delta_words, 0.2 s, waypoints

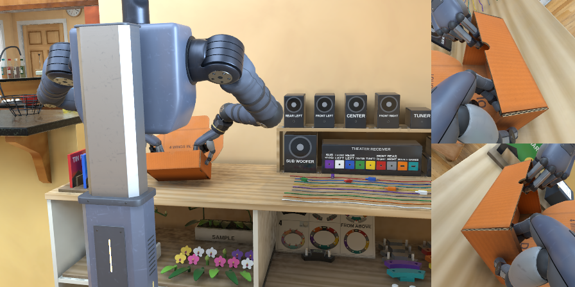R -50 378 1745, 4 100 7, -98 3 22, 8, tips 16 42 120, 24 65 125, 6 65 125, -10 43 55, -22 42 50. L -267 379 1780, -3 100 8, -99 -3 11, 29, tips 15 -24 124, 24 -68 125, 6 -68 125, -10 -41 66, -22 -40 57. Base. Camera 479, 0 17 99, 100 3 0

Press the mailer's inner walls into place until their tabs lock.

R right 24 up 21 away 3 tipnear 3 cw 11 tipleft 2 close 8t500504499i500498500m500499499r500500500l501500501 L left 7 up 12 near 3 tipnear 2 ccw 9 tipleft 1 close 1t500499500i500500500m500500500r500500500l500500501 B500500500
